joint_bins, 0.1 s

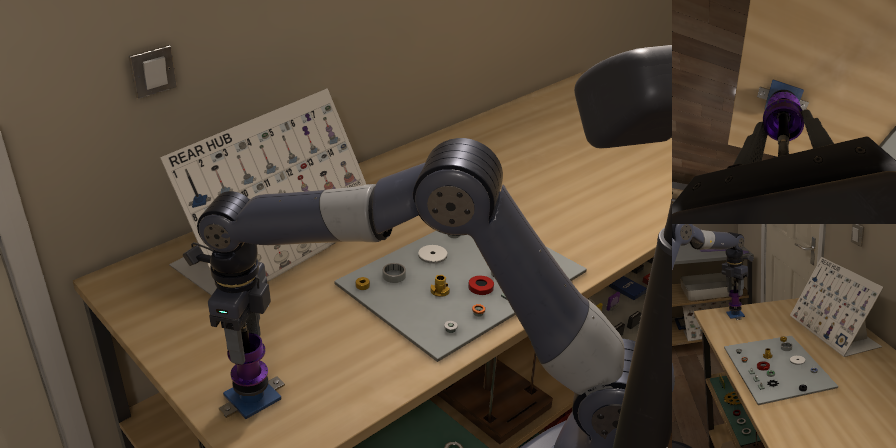R joints -35 43 59 0 78 -1, 509 317 118, 0 -1 -100, 58 -81 0, 52. Torso joints 426. Base. Camera -348 741 938, 69 -49 -54, -60 -80 -4

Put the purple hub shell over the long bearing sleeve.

128 128 128 128 128 128 147 128 128 128 128
